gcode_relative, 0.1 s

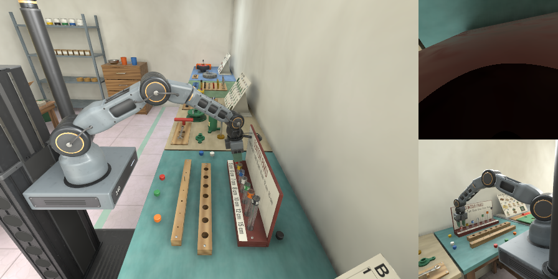R 655 158 866, 18 0 -98, -1 -100 0, 31. Base. Camera 496 -596 1388, 3 87 -50, 100 -2 2

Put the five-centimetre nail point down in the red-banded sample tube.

G91 G1 X-14.2 Y-5.8 Z3.8 A0.0 B0.0 C0.0 S21.2
